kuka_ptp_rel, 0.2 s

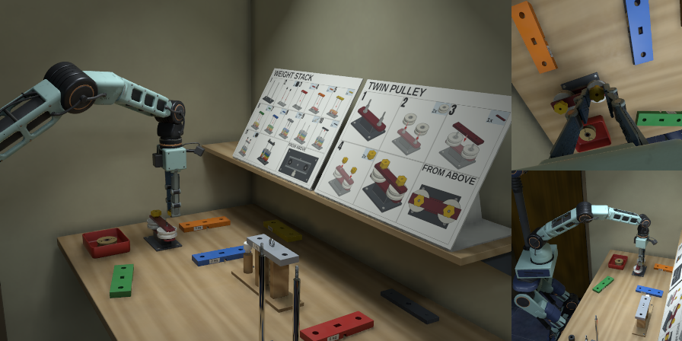R joints 17 53 32 65 -27 69 -143, 659 -3 122, 0 0 -100, -38 -92 0, 29. Torso joints 311. Camera -325 -1220 628, 72 65 -25, 67 -74 0

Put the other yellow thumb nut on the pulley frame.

PTP_REL {A1 2.22, A2 -0.76, A3 4.38, A4 4.10, A5 -3.60, A6 -1.09, A7 -17.04}
GRIP(15.3)
